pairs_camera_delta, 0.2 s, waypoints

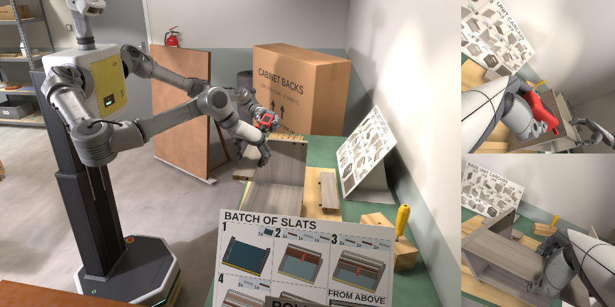R 67 13 1062, 4 77 63, 96 15 -24, 53, tips 13 16 134, 25 85 135, 7 86 135, -11 86 132. L 143 -127 1346, -27 42 -87, -95 -28 16, 35, tips 15 -27 133, 24 -79 136, 6 -79 135, -12 -68 130. Base. Camera 1509, -3 -89 -45

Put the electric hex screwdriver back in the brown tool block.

R: position x=-1 y=+0 z=+0 rotation rx=+0.3 ry=-0.5 rz=+0.8 grip=-15 thumb thumb_x=+0 thumb_y=+55 thumb_z=-23 index index_x=-2 index_y=-30 index_z=-7 middle middle_x=+0 middle_y=-18 middle_z=-4 ring ring_x=-1 ring_y=-8 ring_z=+0 | L: position x=+0 y=-2 z=+1 rotation rx=+2.3 ry=-3.6 rz=+7.1 grip=-15 thumb thumb_x=+7 thumb_y=-48 thumb_z=-24 index index_x=-2 index_y=+35 index_z=-13 middle middle_x=+0 middle_y=+19 middle_z=-6 ring ring_x=+1 ring_y=+5 ring_z=-1 | base forward=+0 left=+0 turn_left=+0.0
